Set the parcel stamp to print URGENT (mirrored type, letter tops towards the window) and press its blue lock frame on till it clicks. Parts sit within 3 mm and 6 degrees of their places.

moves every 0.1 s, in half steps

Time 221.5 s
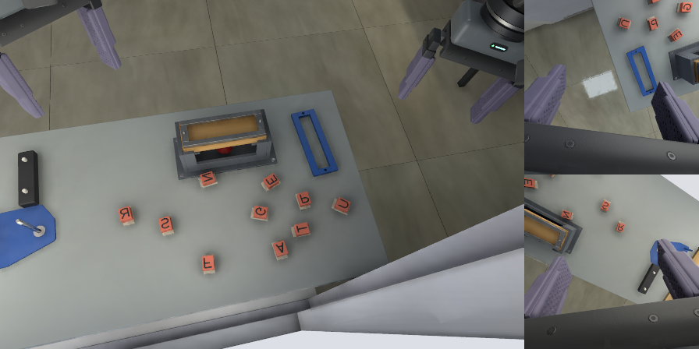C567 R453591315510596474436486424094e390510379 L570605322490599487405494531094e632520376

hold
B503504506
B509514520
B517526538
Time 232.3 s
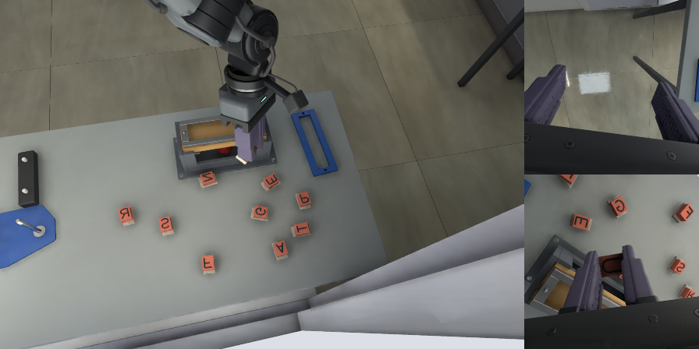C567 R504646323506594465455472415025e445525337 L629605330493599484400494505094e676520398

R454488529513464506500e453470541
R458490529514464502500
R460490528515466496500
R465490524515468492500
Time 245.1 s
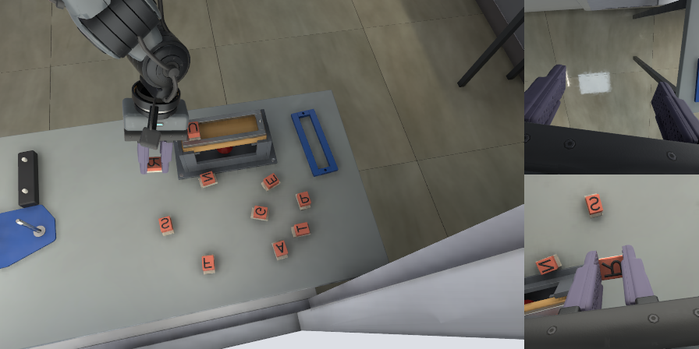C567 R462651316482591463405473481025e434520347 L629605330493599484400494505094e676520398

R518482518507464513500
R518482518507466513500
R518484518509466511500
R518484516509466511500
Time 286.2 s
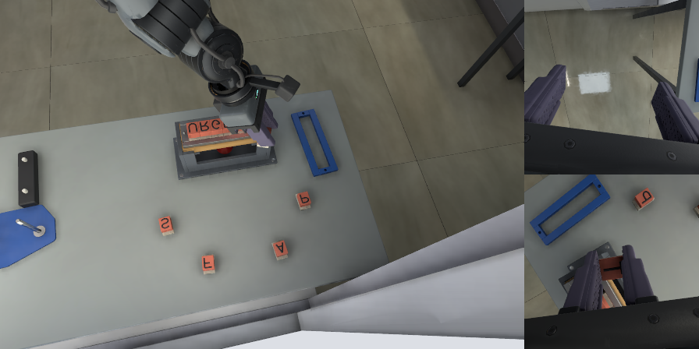C567 R513644332542591495488500401025e438520343 L629605330493599484400494505094e676520398

R474482547500462500500
R474486545500464500500
R482496534500470500500
R487506523502478500500
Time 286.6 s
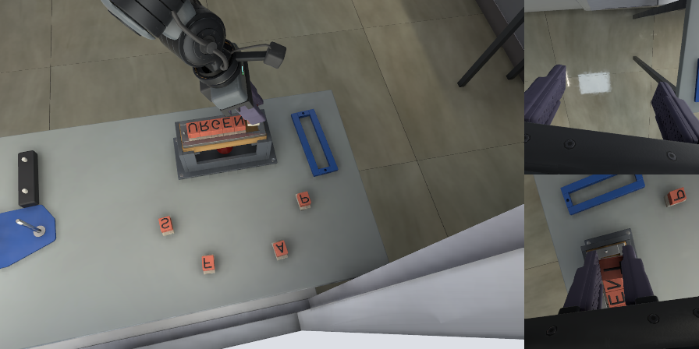C567 R508641340542590504512499401025e434517347 L629605330493599484400494505094e676520398

R494508513502488500500
hold
hold
R500500498500500500500
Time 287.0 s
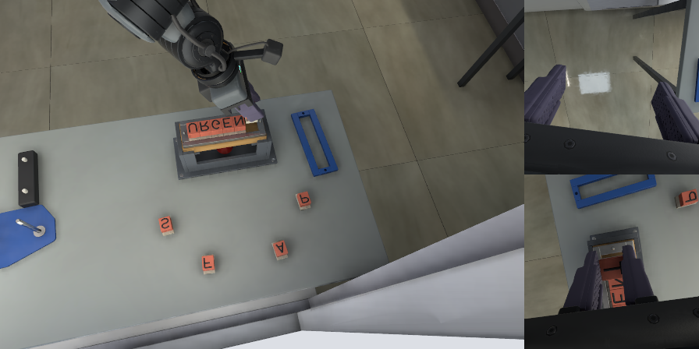C567 R507642343542590508519500402025e435518346 L629605330494599484400494505094e676520398

R500502498
R502514500
R506526503
R504528500
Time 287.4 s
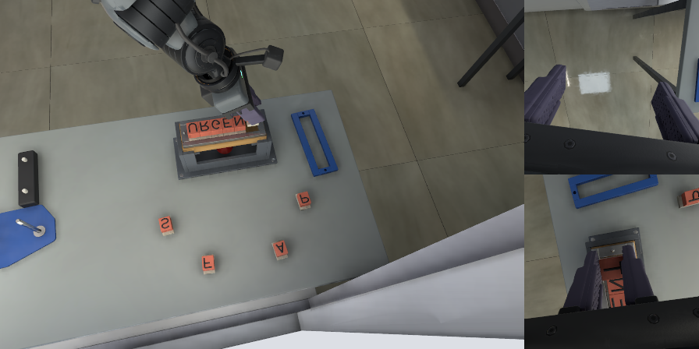C567 R507646343542590509520500402025e436519345 L629605330494599484400494505094e676520398

R498526498
R496522500
R498518502
R500516500
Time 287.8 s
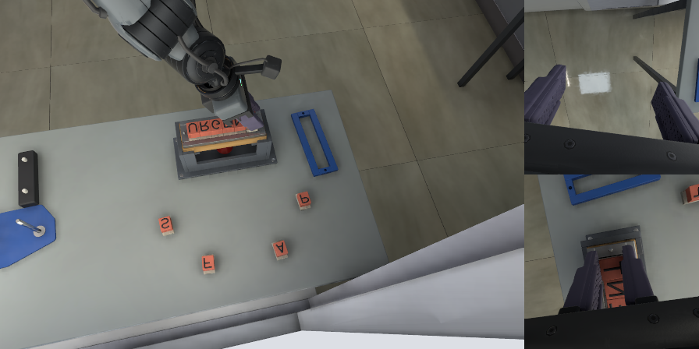C567 R507651343542590508519500402025e439523343 L629605330494599484400494505094e676520398

R500516500
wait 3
R500504500500500500515
hold
hold
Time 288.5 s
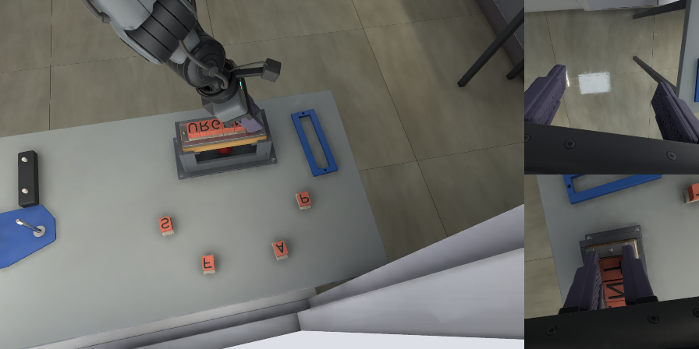C567 R507652343542590509520500402025e440524342 L629605330493599484400494505094e676520398

hold
hold
hold
R500490498500500500538
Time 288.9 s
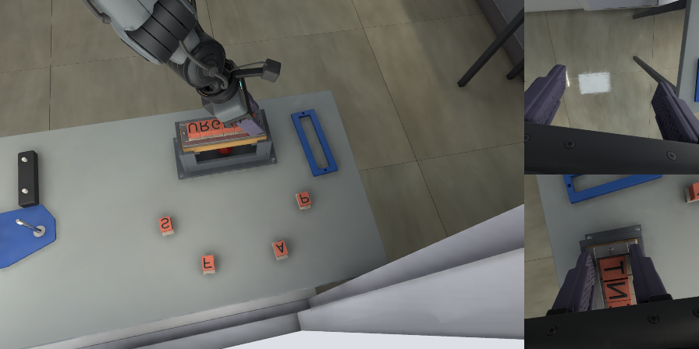C567 R507652343542590509520500402040e440524342 L629605330493599484400494505094e676520398

R498470498
R506468497500510500500
R520488498500524502500
R532504500500534502500
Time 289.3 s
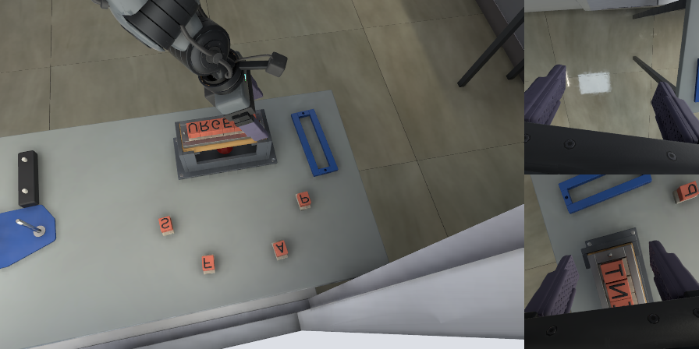C567 R510648342542591503508500400078e438522344 L629605330493599484400494505094e676520398

R536508500500536500500e518518486
R534510498500536500500
R533510496500536502500
R532512500500538502500
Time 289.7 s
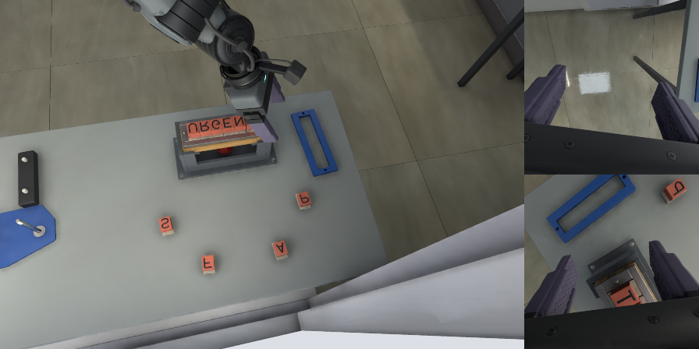C567 R517650342540591492480500402078e442526341 L629605330494599484400494505094e676520398

R532512500500538500500
R534512500500536500500
R532510498500536502500
R532512500500536502500
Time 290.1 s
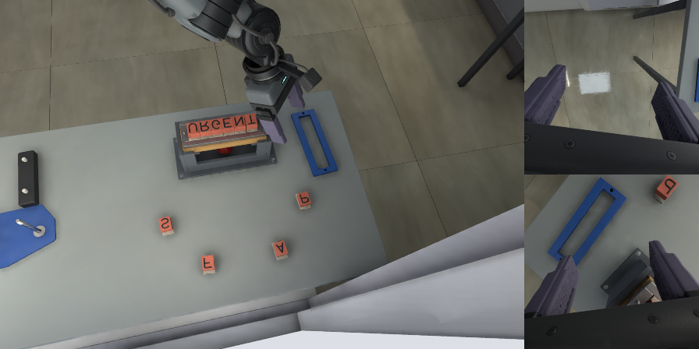C567 R524653342536591483456500410078e447533339 L629605330494599484400494505094e676520398

R532512500500536502500
R532512500500536502500
R530512500500536500500
R530514500502538500500
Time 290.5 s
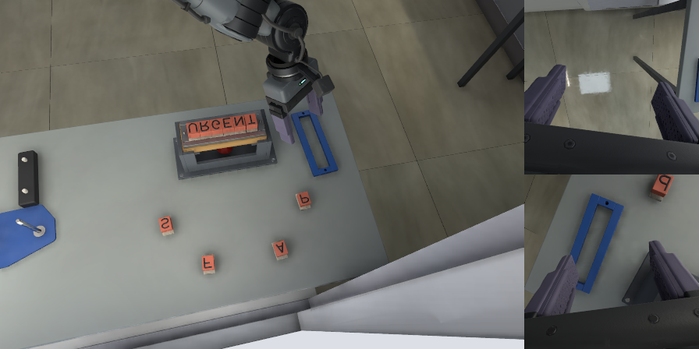C567 R531656342529592473430500428078e453541337 L629605330494599484400494505094e676520398

R530514502502538500500
R530514500500536502500
R528516501500536502500
R528518501502536500500e538538503
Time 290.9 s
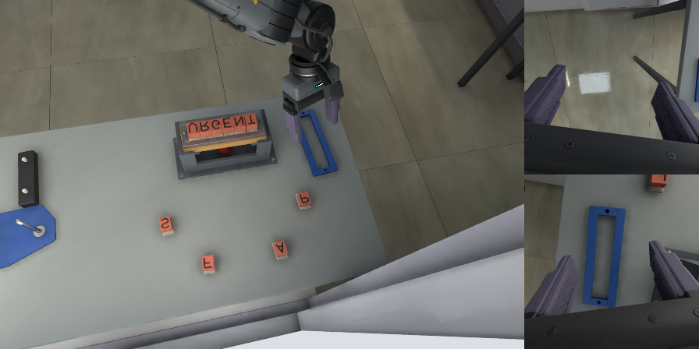C567 R538659342519592467413500451078e461549338 L629605330494599484400494505094e676520398

R528518501502536500500
R522518499500532500500
R514518502502526500500
R506512501502516502500
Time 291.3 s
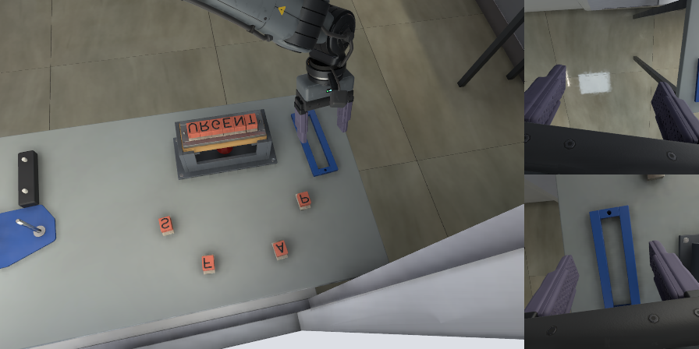C567 R542663342512593464405501470078e467557340 L629605330494599484400494505094e676520398

R502506498500506502500
R500502500
hold
hold
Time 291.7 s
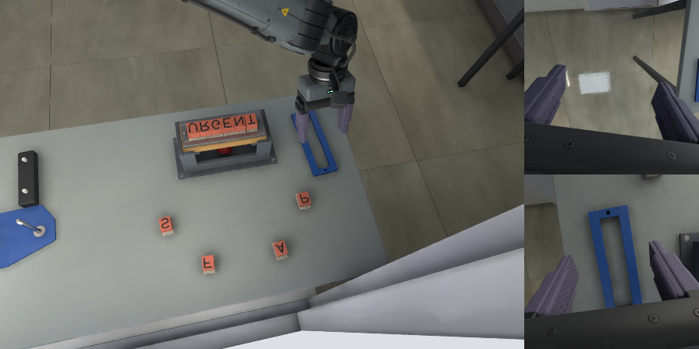C567 R542664342510593464404500472078e467558341 L629605330494599484400494505094e676520398

R500520498
R500544498
R500554500
R500554500
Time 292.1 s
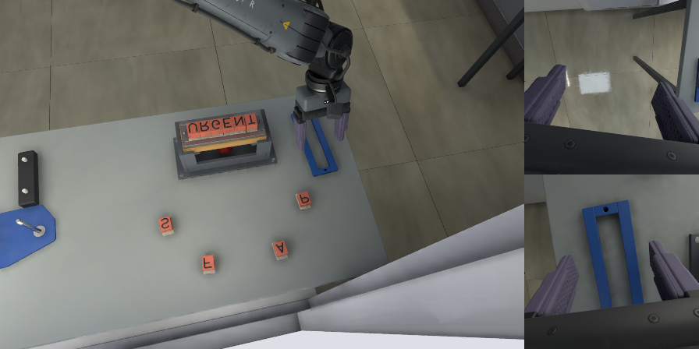C567 R542673342510593464404500472078e471561342 L629605330494599484400494505094e676520398

R498544498
R500530500
R500516502
hold
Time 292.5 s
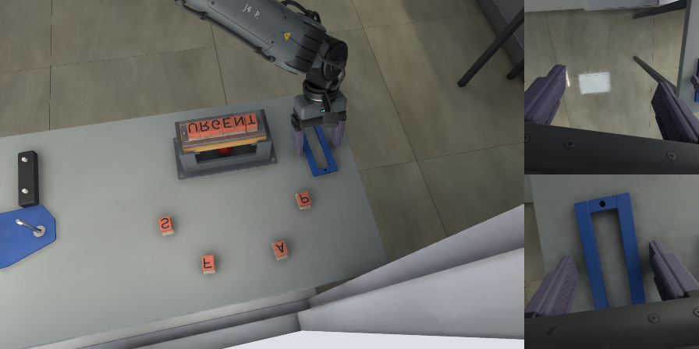C567 R542678342510593464404500472078e474564343 L629605330494599484400494505094e676520398

hold
R500500500500500500460
R500500500500500500460
R500498500500500500460
hold
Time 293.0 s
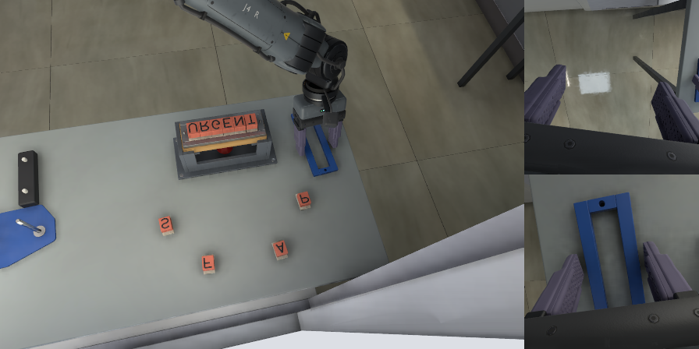C567 R542678342510593464404500472059e474564343 L629605330494599484400494505094e676520398

R500500498500500500460
R500500498500500500460
R500498500500500500490
R500478500500502498490
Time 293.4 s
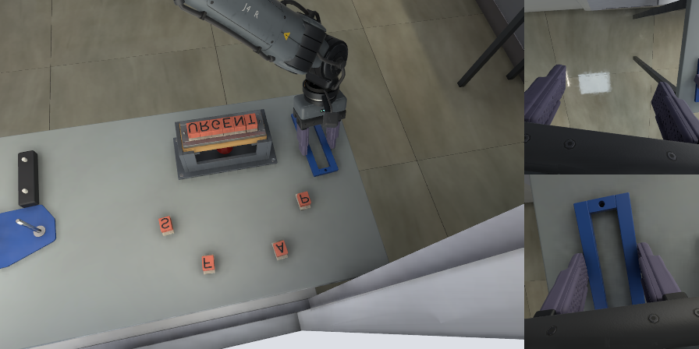C567 R542678342511593464404500472055e474564343 L629605330494599484400494505094e676520398

R500458500500506498490
R496448498500518498500
R494444499500530496500
R488446501500536496500
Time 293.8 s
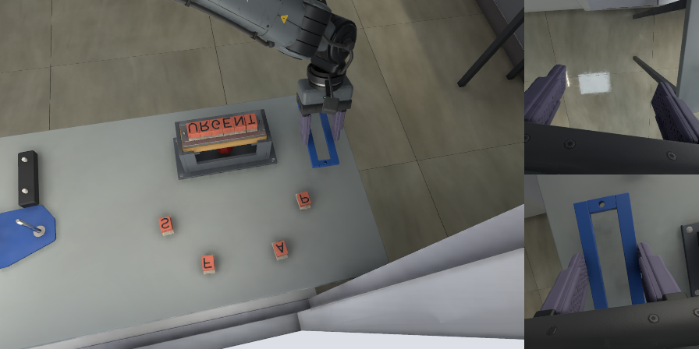C567 R541666342507593463401503488055e468561343 L629605330493599484400494505094e676520398

R480448498500538496500
R472450497500538496500
R466454498500536496500
R460460499498536496500
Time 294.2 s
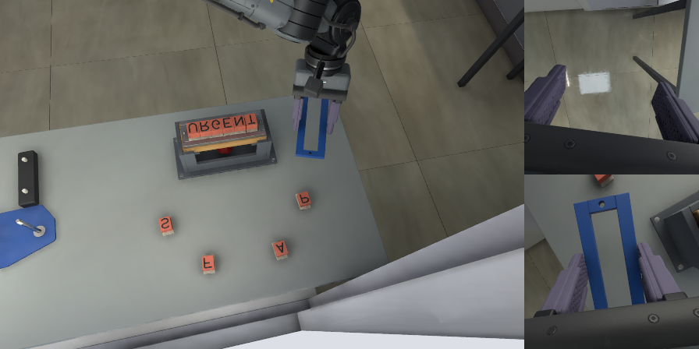C567 R534655341500593463402506517055e459560349 L629605330493599484400494505094e676520398

R456464497498538496500
R452466496499538494500
R450470498498536496500
R448474498497536496500
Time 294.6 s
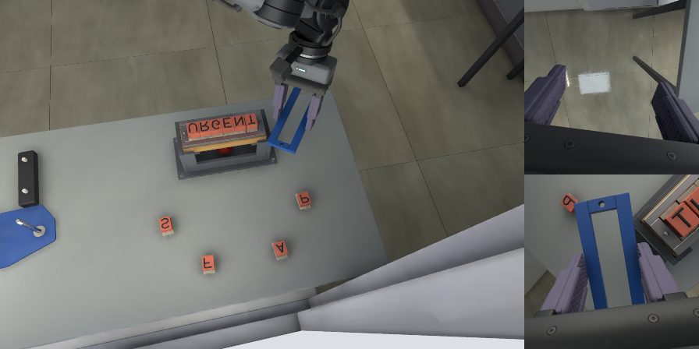C567 R524648341492592463411510544055e449558358 L629605330493599484400494505094e676520398

R448476500497538496500
R444478497496538498500
R446480500498536496500
R446480498497536496500
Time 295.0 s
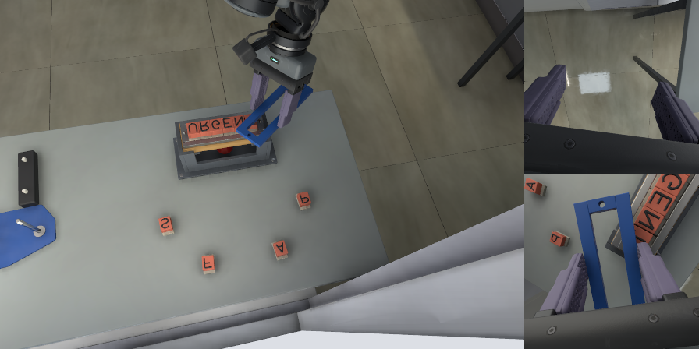C567 R512643340486592464427514567055e441556369 L629605330493599484400494505094e676520398

R442482497496538498500
R444484497496538498500
R444488499496536498500
R442490495494536499500
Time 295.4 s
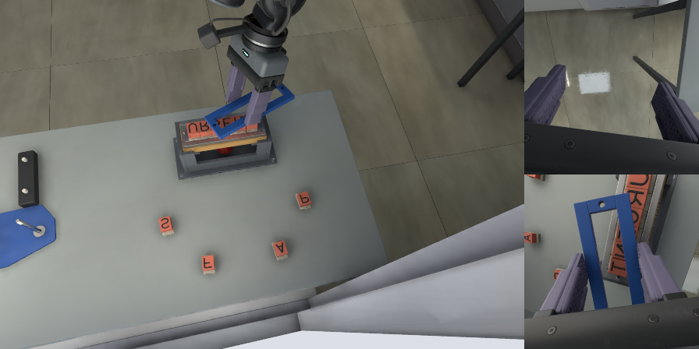C567 R499640340478592467449518584055e435555383 L629605330493599484400494505094e676520398

R440496495494538499500
R444508499494538499500
R452518500496536500500
R468524498496528500500
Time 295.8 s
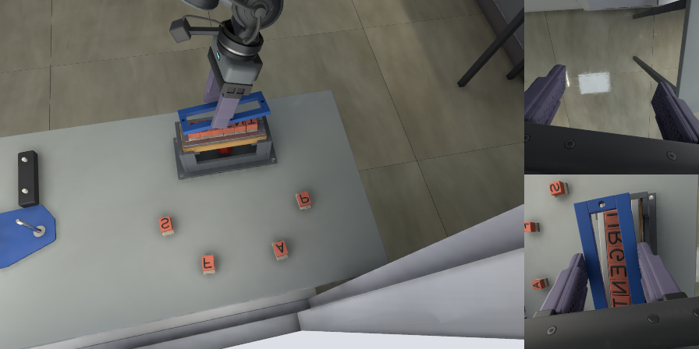C567 R488643339470591471474521594055e434555393 L629605330493599484400494505094e676520398

R486528500496522500500
R494516499498512500500
hold
R500502502
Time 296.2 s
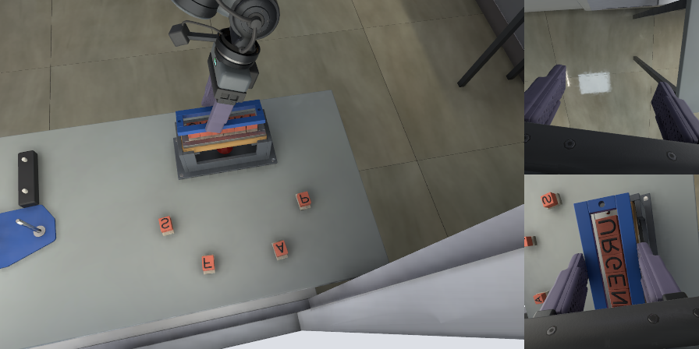C567 R486646340468591472481522596055e435556393 L629605330494599484400494505094e676520398

hold
hold
R502506500
R502512500
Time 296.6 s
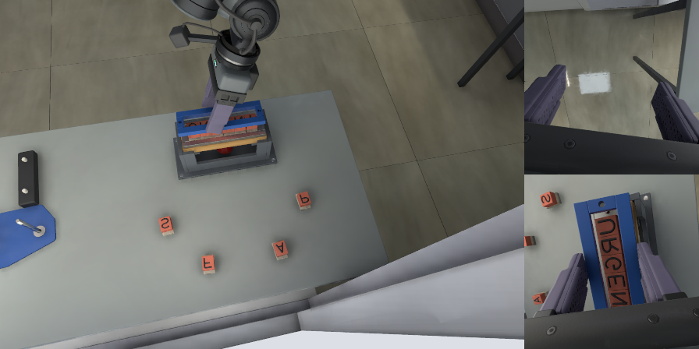C567 R487647340468591472481522596055e435556392 L629605330494599484400494505094e676520398

R502514498
R500512498
R502508496504500500500
R503504494508500501500
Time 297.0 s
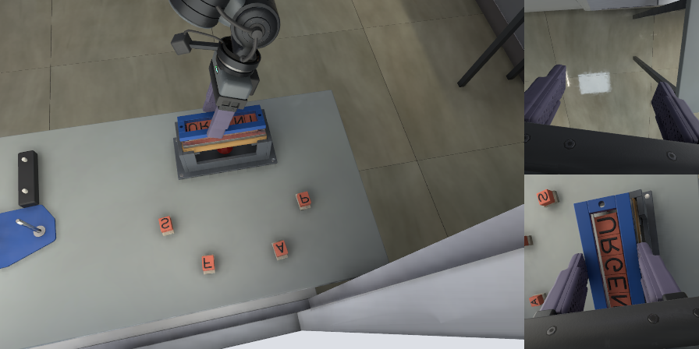C567 R487649339468591473481521596055e436557391 L629605330493599484400494505094e676520398

R503504494516500504500
R499502494523500507500
R500506498524500505500
R502510500520500504500
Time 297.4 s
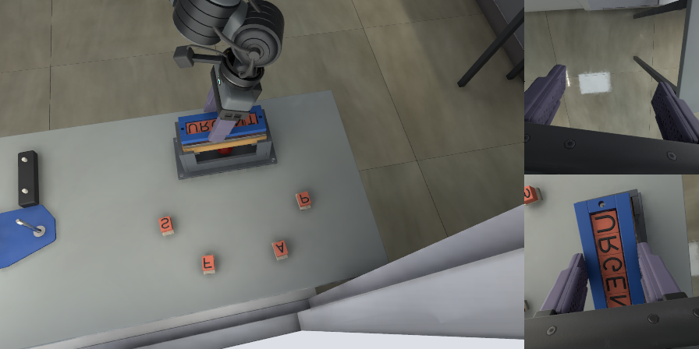C567 R487650338465593489480504598055e454573408 L630605330494599484400494505094e676520398

R498512500512500503500e548530502
R500516502
R498510500
hold
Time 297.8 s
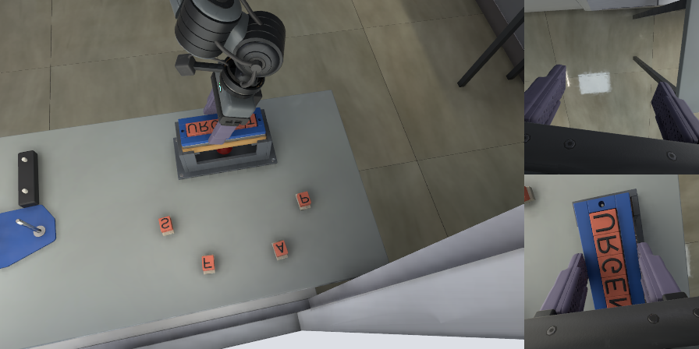C567 R487652338463593493480500598055e460577408 L629605330494599484400494505094e676520398

R500506500500500500500
hold
hold
R500510502
R500514502
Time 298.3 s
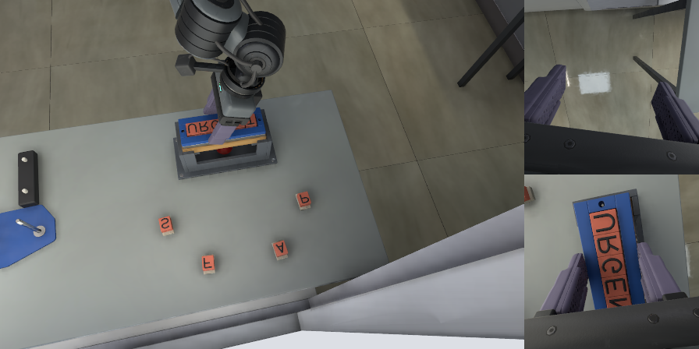C567 R487652338463593493480500598055e460577408 L629605330493599484400494505094e676520398

R500518502
R500522502
R498522500
hold
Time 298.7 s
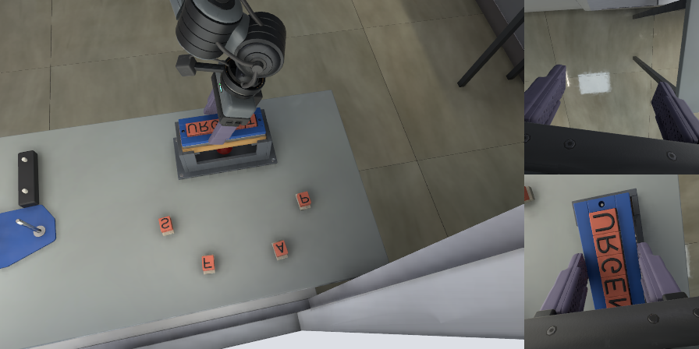C567 R487652339463593493480500598055e460577408 L629605330493599484400494505094e676520398

R500514500
R500506500
R500498500
R500492500
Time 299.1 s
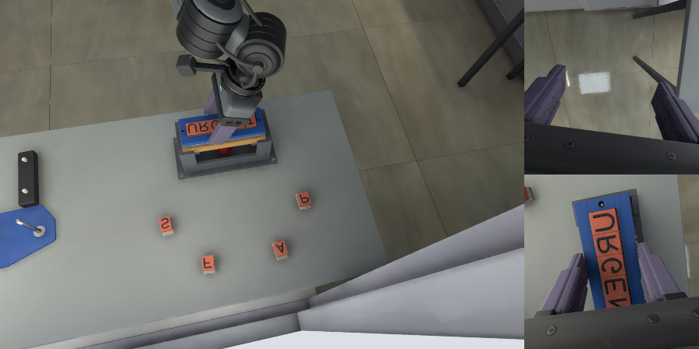C567 R487652339463593493480500598055e460577408 L629605330494599484400494505094e676520398

hold
R500494500
hold
hold
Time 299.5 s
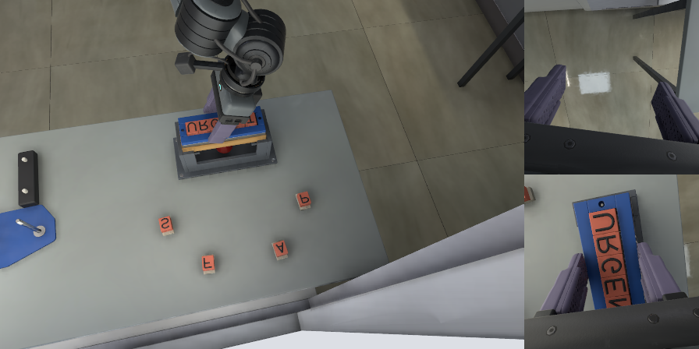C567 R487651339464593493480500598055e461577409 L629605330494599484400494505094e676520398

R500502498
R498506498500500500525
hold
R498500500
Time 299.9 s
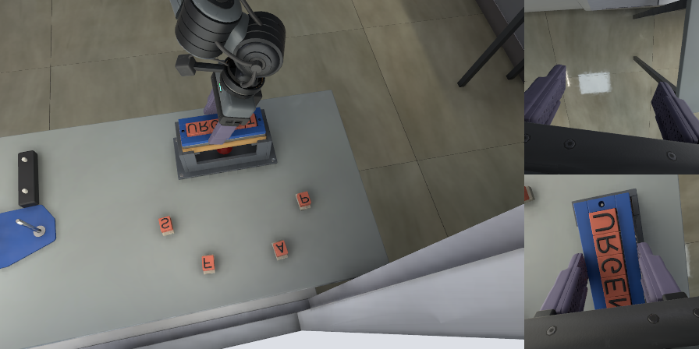C567 R487652339463593493480500598055e460577408 L630605330494599484400494505094e676520398

hold
hold
hold
hold
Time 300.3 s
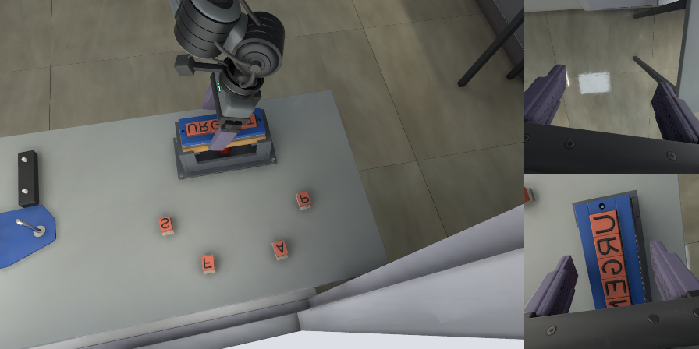C567 R487652338463593493480500598080e460577408 L629605330494599484400494505094e676520398

hold
R502498500
R506480501
R514458502500500500514
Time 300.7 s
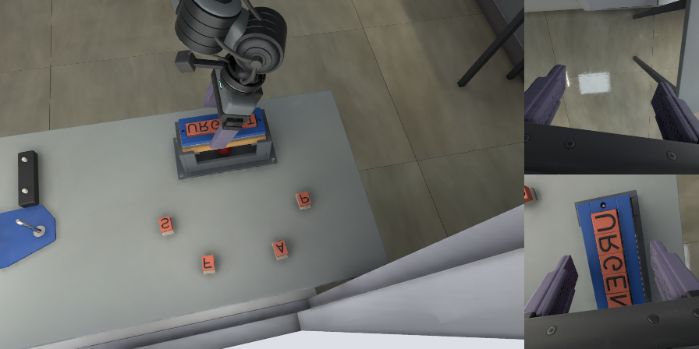C567 R487649338464593493480500598080e462578410 L629605330493599484400494505094e676520398

R531442508
R549434510
R559434511
R559440511
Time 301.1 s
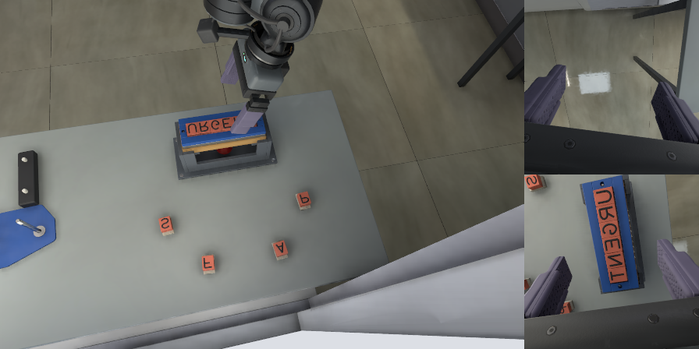C567 R498635341464593493480500598094e479583419 L629605330494599484400494505094e676520398

R545456509
R532472506
R514486502
R504496500
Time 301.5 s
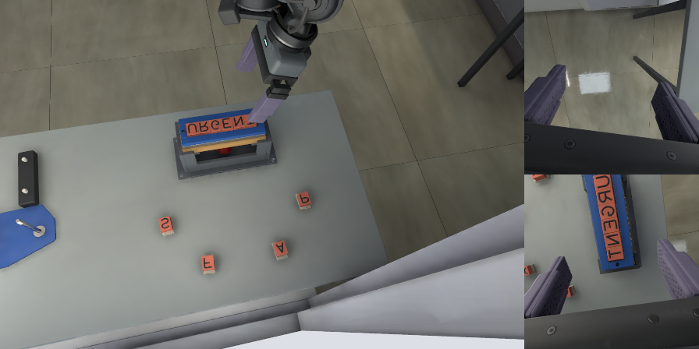C567 R504630342464593493480500598094e486584421 L629605330494599484400494505094e676520398

hold
hold
hold
hold
